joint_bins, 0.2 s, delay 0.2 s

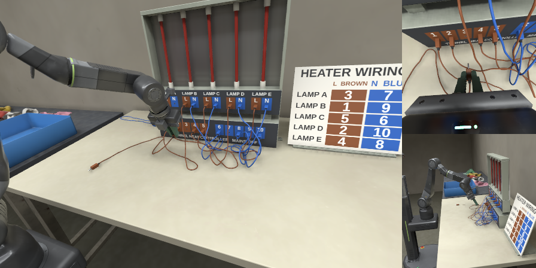R joints 26 30 80 15 47 -34, 574 -270 93, 45 0 -89, -1 -100 0, 12. Torso joints 322. Base. Camera -26 -640 430, 82 35 -45, 35 -93 -9

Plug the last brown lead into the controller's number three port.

126 133 123 128 127 128 0 128 128 128 128
